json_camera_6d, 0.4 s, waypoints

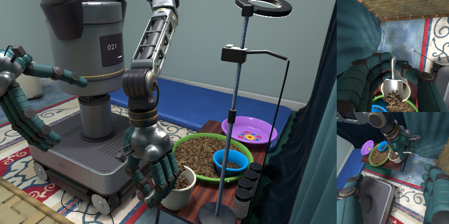R -310 -11 727, 70 54 47, -16 76 -63, 202, tips 0 -119 232, 37 116 235, 0 116 235, -37 116 235. L -51 252 773, 8 95 29, -84 -9 53, 15, tips 0 23 230, 37 -18 234, 0 -21 234, -37 -17 234. Camera 724, 2 -90 -43
{"right": {"position": [-0.310, -0.011, 0.727], "rotation": [0.700, -0.362, -0.616, -0.162, 0.759, -0.630], "gripper": 0.202, "thumb": [0.000, -0.119, 0.232], "index": [0.037, 0.116, 0.235], "middle": [0.000, 0.116, 0.235], "ring": [-0.037, 0.116, 0.235]}, "left": {"position": [-0.051, 0.252, 0.773], "rotation": [-0.535, 0.286, -0.795, -0.841, -0.091, 0.534], "gripper": 0.015, "thumb": [0.000, 0.023, 0.230], "index": [0.037, -0.018, 0.234], "middle": [0.000, -0.021, 0.234], "ring": [-0.037, -0.017, 0.234]}}

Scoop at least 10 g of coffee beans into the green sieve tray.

{"right": {"position": [-0.310, -0.012, 0.727], "rotation": [0.699, -0.363, -0.616, -0.162, 0.759, -0.631], "gripper": 0.202, "thumb": [0.000, -0.119, 0.232], "index": [0.037, 0.116, 0.235], "middle": [0.000, 0.116, 0.235], "ring": [-0.037, 0.116, 0.235]}, "left": {"position": [-0.053, 0.252, 0.770], "rotation": [-0.537, 0.290, -0.792, -0.839, -0.083, 0.538], "gripper": 0.001, "thumb": [0.000, 0.005, 0.223], "index": [0.037, -0.009, 0.230], "middle": [0.000, -0.010, 0.231], "ring": [-0.037, -0.008, 0.230]}}
